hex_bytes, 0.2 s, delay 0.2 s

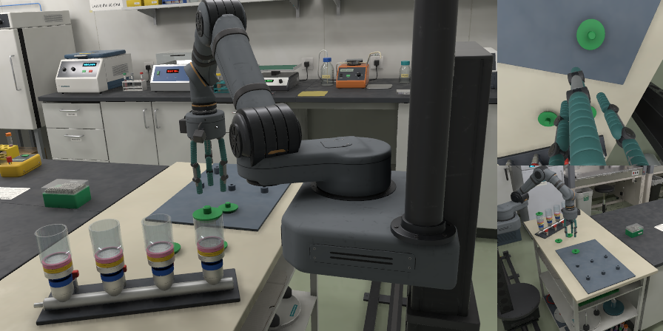R -127 446 1213, 0 100 -1, 80 0 60, 56. Base. Camera 564, -2 31 95, 100 6 0

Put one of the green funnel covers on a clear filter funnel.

8989298F7800800800901800800800
